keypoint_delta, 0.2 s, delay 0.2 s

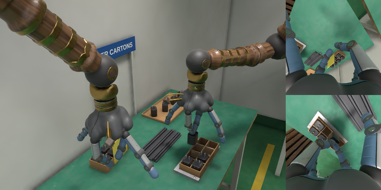R 176 544 766, 0 100 0, 58 0 82, 0, tips 0 -7 178, 115 0 177, 0 9 178, -116 0 177. L -107 483 546, 1 100 1, -58 2 -81, 16, tips 0 18 179, 146 0 158, 0 -17 179, -146 0 157. Camera 682, -2 45 89, 100 4 0

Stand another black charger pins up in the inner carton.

R499529470500500499500500499t500508495i499500500m501488493r501500500 L500500500503500504498500496t500500500i499500500m500499499r501500501
